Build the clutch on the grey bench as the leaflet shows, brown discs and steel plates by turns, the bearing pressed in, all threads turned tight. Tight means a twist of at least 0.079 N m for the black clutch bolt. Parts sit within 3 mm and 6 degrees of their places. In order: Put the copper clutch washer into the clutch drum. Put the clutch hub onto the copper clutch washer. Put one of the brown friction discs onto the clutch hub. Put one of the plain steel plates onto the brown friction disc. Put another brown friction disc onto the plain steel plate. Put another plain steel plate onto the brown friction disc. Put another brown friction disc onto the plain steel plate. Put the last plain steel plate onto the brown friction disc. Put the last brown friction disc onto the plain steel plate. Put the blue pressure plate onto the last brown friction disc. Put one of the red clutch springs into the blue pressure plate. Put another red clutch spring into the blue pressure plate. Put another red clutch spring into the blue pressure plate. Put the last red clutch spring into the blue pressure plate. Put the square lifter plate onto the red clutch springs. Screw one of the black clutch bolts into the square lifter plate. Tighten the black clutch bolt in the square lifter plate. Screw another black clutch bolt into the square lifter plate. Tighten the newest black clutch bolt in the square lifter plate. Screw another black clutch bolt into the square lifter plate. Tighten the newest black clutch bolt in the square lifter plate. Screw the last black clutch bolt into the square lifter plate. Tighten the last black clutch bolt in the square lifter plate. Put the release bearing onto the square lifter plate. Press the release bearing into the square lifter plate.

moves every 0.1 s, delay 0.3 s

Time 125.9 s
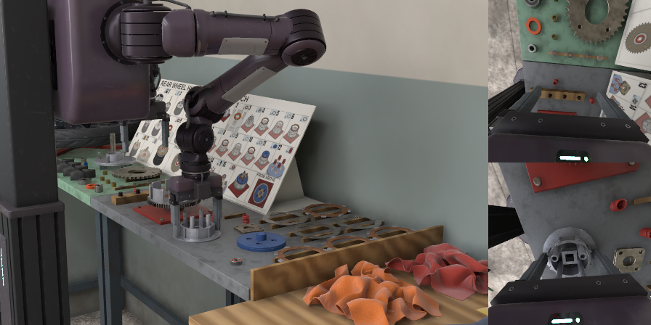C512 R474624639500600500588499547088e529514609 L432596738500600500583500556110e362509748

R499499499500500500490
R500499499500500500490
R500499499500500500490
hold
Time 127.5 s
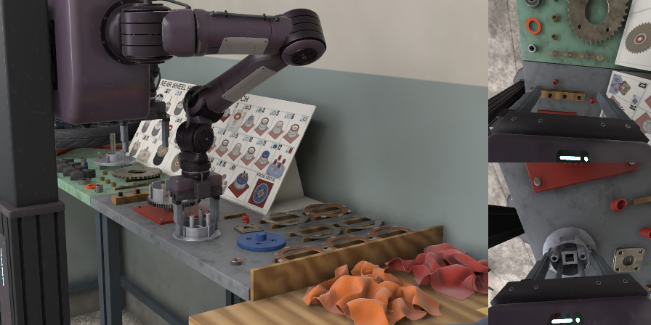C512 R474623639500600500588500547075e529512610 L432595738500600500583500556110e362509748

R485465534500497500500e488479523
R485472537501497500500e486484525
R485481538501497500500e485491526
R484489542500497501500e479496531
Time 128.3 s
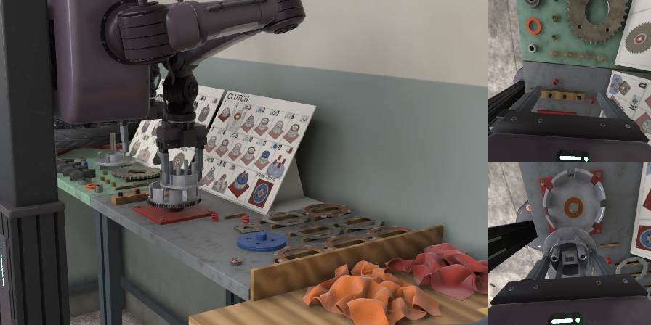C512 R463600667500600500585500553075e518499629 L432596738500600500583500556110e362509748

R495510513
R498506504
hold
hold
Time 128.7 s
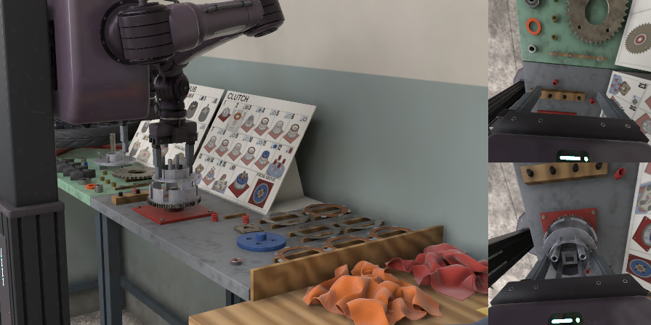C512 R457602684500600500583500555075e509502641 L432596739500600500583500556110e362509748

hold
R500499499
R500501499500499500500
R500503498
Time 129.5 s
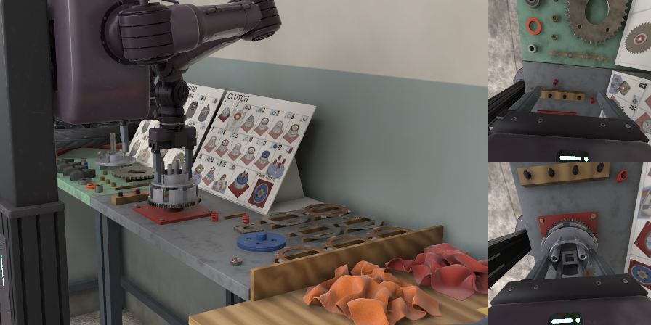C512 R457605686500600500583500556075e507503642 L432596739500600500583500556110e362509748

R499504499
R499504499
R500504499
R500504498
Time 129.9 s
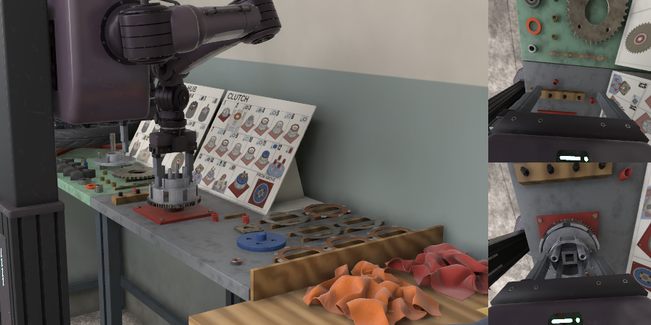C512 R457608686500600500583500556075e507505642 L432596739500600500583500556110e362509748

R500504498
R500504499e496501503
R500504499e496501503
R500504499e496501503
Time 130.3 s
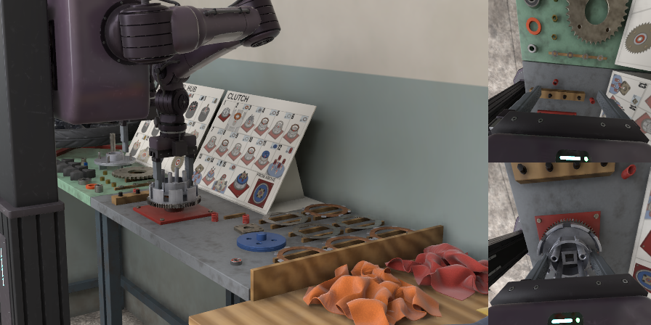C512 R457610685500600500583500556075e507507643 L432596739500600500583500556110e362509748

R500504498500500500510e499502501
R500501498500500500509
hold
R500499499
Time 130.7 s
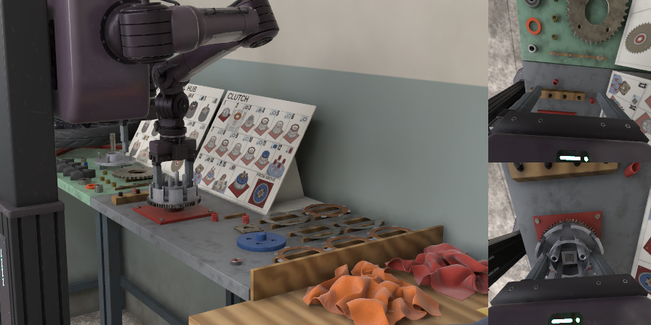C512 R457612686500600500583500556075e506507644 L432595739500600500583500556110e362509748

hold
hold
hold
hold
R500490499
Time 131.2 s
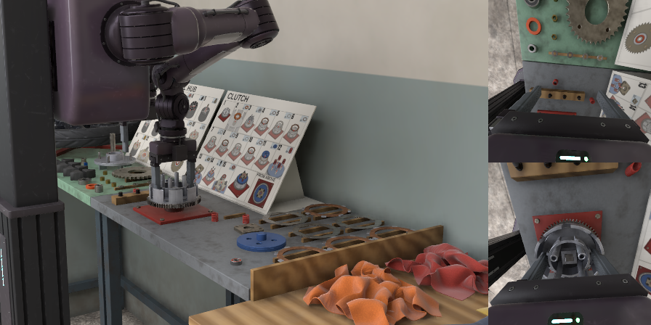C512 R457613685500600500583500556084e506507644 L432596739500600500583500556110e362510748

R500479499500500500473
R501472498
R502469497
R509473495
R518481492
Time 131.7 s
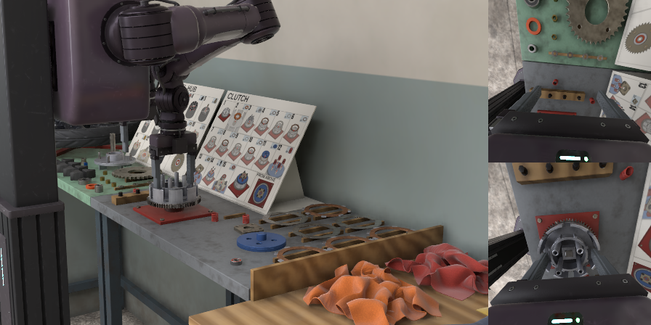C512 R457607686500600500583500556084e507505643 L432596739500600500583500556110e362510748

R531492491
R543499490e519493476
R550504489e520493472
R551506489
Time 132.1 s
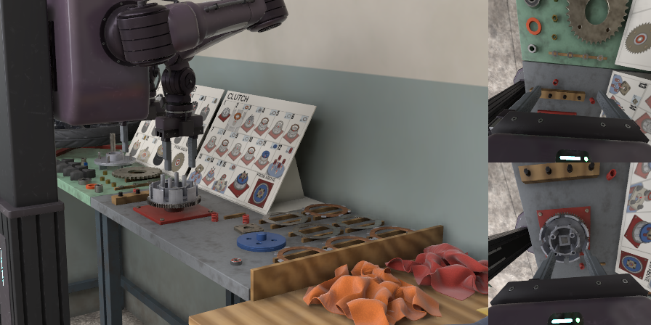C512 R463597684500600500583500556057e511499638 L432596738500600500583500556110e362510748

R552507489
R552507490500501499500
R552507490
R552507490
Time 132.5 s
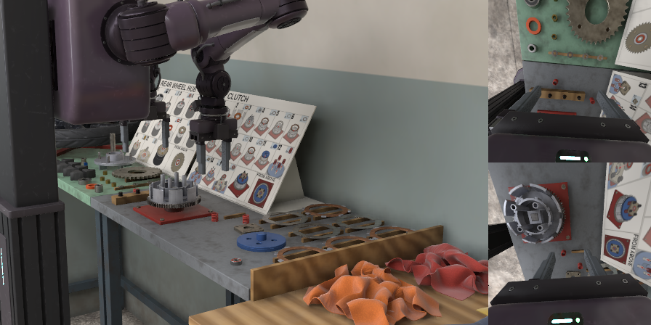C512 R485599679499600500583501556057e520496625 L432596738500600500583500556110e362510748

R553507490e507499482
R552507490e505500486
R551507493e504504491
R549508498e502506498
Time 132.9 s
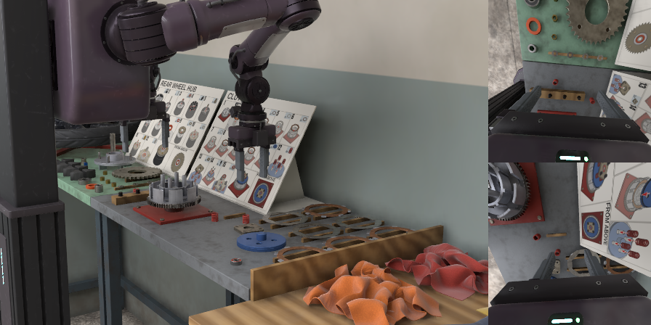C512 R509602675500600499583501556057e526497614 L432596738500600500583500556110e362510748

R548510506e498509511
R547512513
R544514517e495524522
R539517516
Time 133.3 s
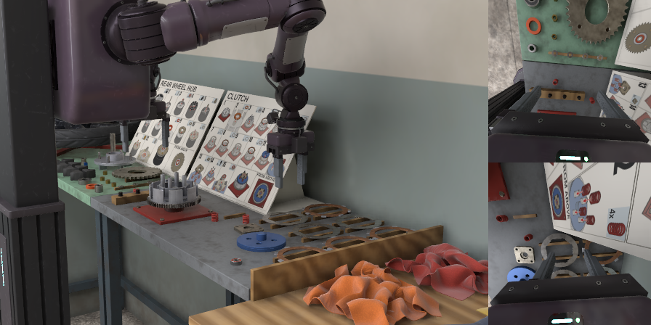C512 R532606674500600500583501556057e527498609 L432595738500600500583500556110e361510748

R526517510
R513513505
R505507501
hold
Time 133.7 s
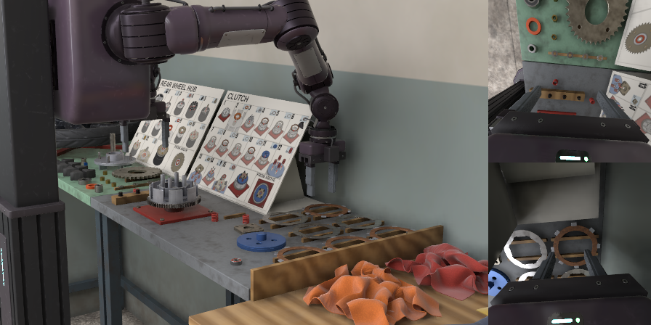C512 R550613681499600499583501556057e525507619 L432596739500600500583500556110e361510748

hold
R499499499
R499500499
R498507498501501500500
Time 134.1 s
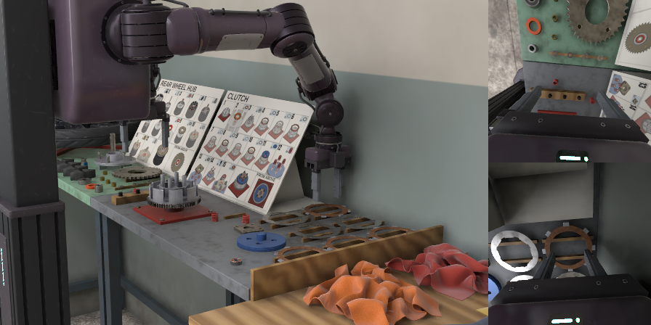C512 R553616682500600500583500556057e523510622 L432596738500600500583500556110e361510748

R498514497
R498516497500501500500
R499514499500500500515
R499509499
R500503498
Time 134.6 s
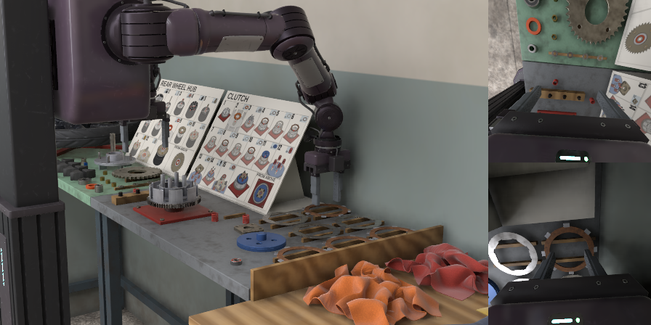C512 R552619682500600500584500555057e523513622 L432596739500600500583500556110e361510748

hold
hold
R499500498
hold
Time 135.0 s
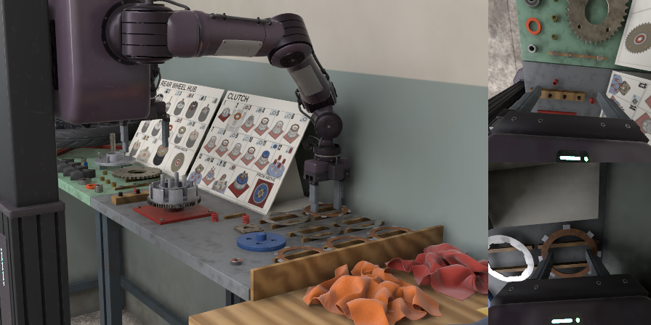C512 R552624682500600500584500555065e523516623 L432596739500600500583500556110e361510748

hold
R497492497
R493483494
R484476488
R474475482
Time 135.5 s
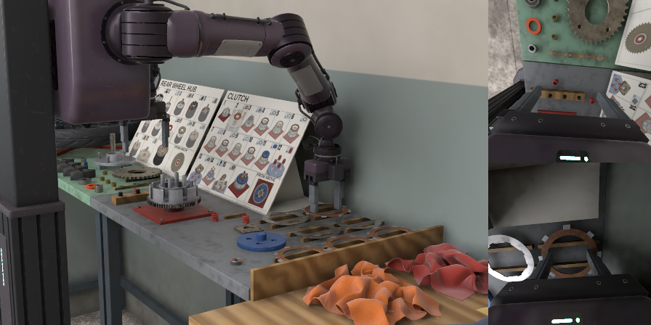C512 R552624682500600500584500555066e523516623 L432596739500600500583500556110e361510748

R466476477
R460479475
R457482478
R455484484
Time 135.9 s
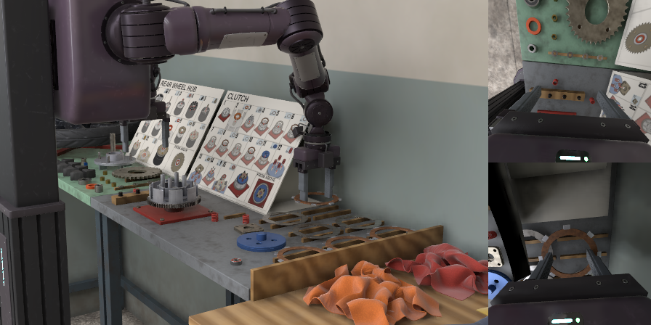C512 R544614676500600500584500555066e527508614 L432596738500600500583500556110e361510748

R453487493
R452489502e497495510
R450490509e495496519
R450490511e493498524
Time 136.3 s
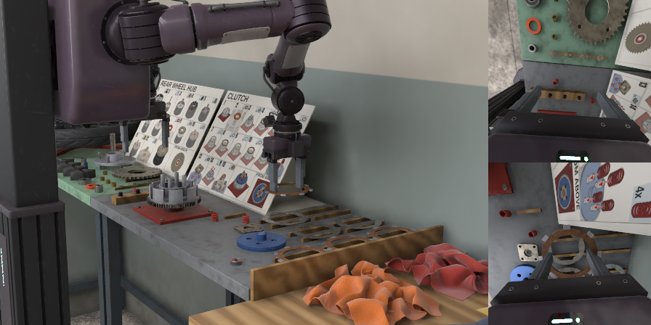C512 R524606668500600501584499555066e530502602 L432595738500600500583500556110e361510748

R449491512e492500526
R450491512e488500531
R450491512
R450491513
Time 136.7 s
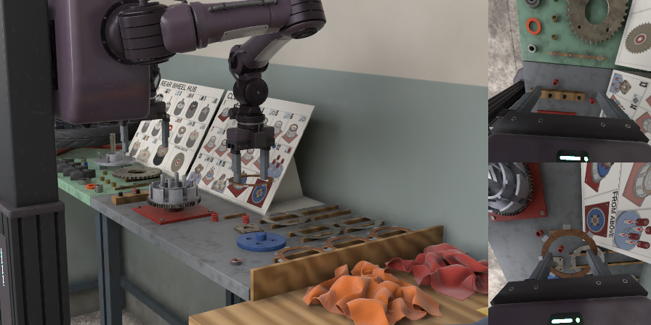C512 R502602672500600500584500555066e528501609 L432596739500600500583500556110e361510748

R450493513500500500500e477491537
R450495514e473489538
R452499513
R456503512
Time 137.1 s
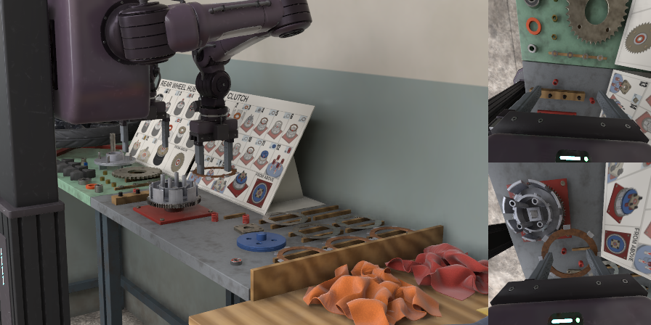C512 R480598679500600500584500555066e522501623 L432596738500600500583500556110e362509748

R469509508
R481513504
R491516501
R498515500
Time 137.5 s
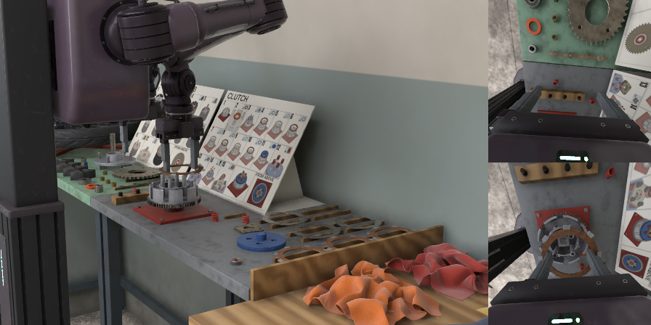C512 R460599685500600500584500555066e511500638 L432596739500600500583500556110e362510748

R500509499
hold
hold
hold
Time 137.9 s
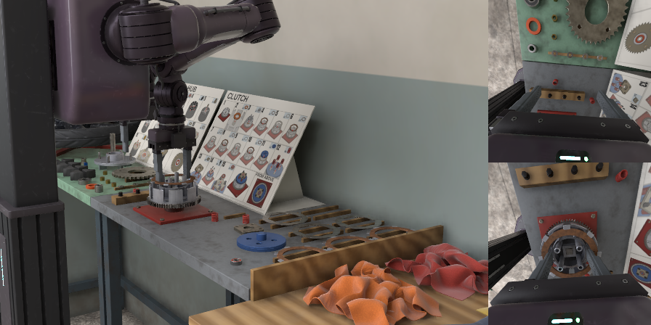C512 R457605686500600500584500555066e507505643 L432596738500600500583500556110e362509748

R500500498
R500503498
R500505498
R500504498
hold
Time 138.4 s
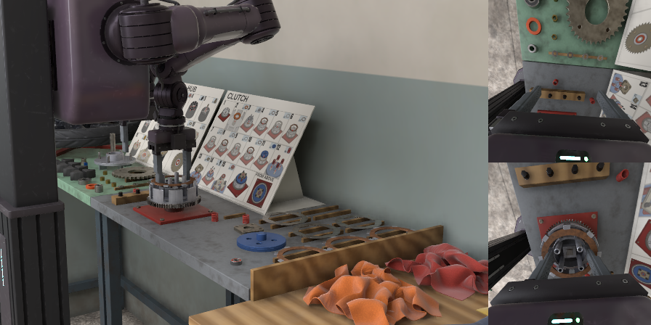C512 R456606686500600500584500555066e507505643 L432596738500600500583500556110e362510748

hold
R500499499500500500490
hold
hold
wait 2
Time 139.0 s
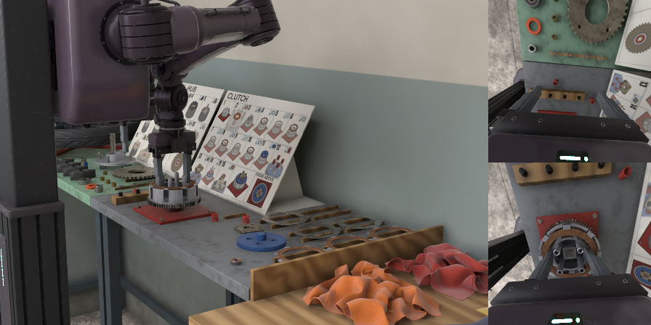C512 R457608686500600500584500555066e507506643 L432596738500600500583500556110e362510748

hold
hold
hold
R499490499
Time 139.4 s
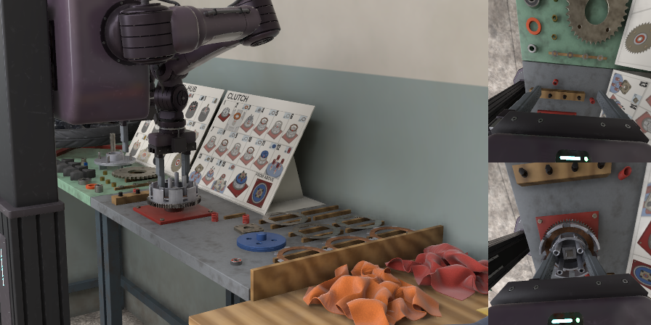C512 R457608686500600500584500555056e507506643 L432596738500600500583500556110e362510748

R500481498500500500494
R506479496e506486493
R513480494e509485489
R526486491e515488482
R539493487e522490473
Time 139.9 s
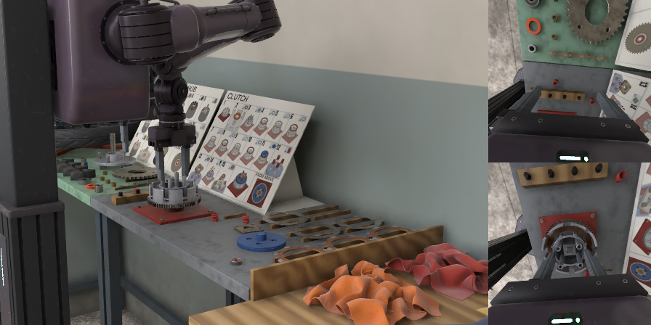C512 R457602686500600500584500555056e508504642 L432596739500600500583500556110e362510748

R547501484
R549507482
R550511482
R550512483
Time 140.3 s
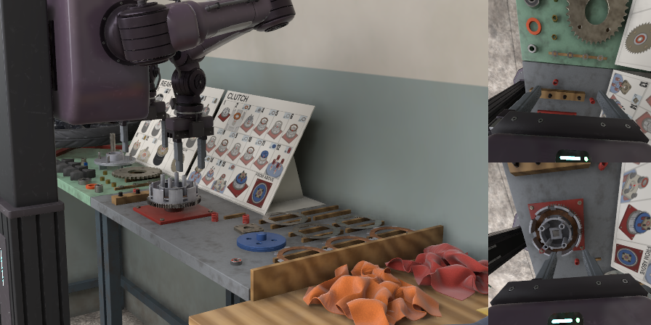C512 R471597681500600500584500555050e515498633 L432596739500600500583500556110e362510748

R549513484
R550513483e511501474
R550513483e509502476
R549514483e508503477
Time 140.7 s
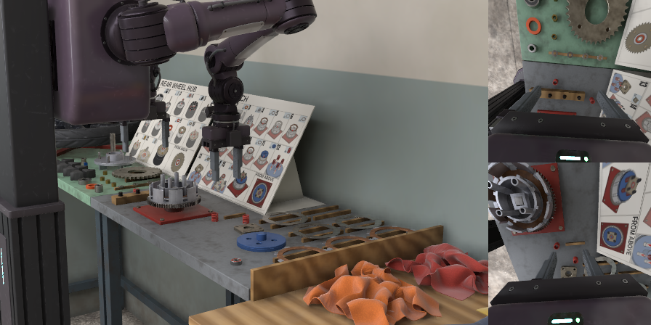C512 R493603674500600500584500555050e524499618 L432596738500600500583500556110e362510748

R546516484e506505482
R540516486
R527516490
R514513494
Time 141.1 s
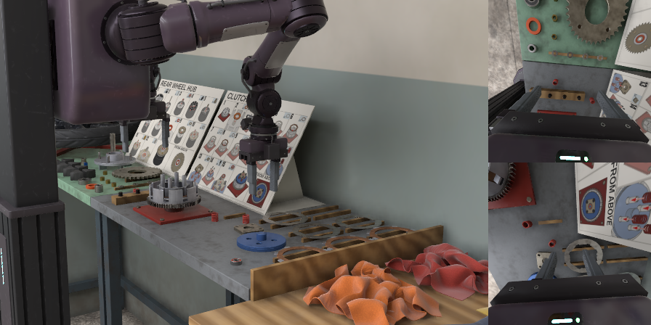C512 R515609667500600500584500555050e529500607 L432596738500600500583500556110e362510748

R505507497
R501502499
hold
hold
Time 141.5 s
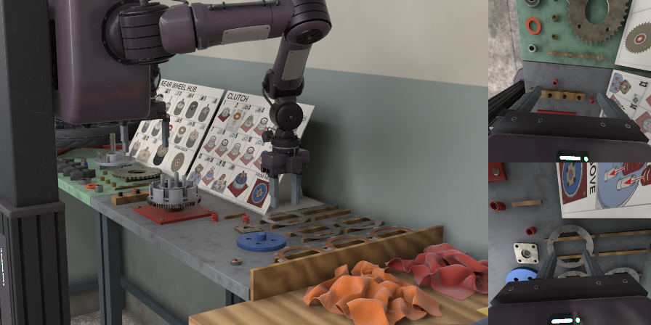C512 R526616664500600500584500555050e530503603 L432596738500600500583500556110e361510748

R500507499501500500500
R499515499501501500500
R499517499
R500514499500500500515
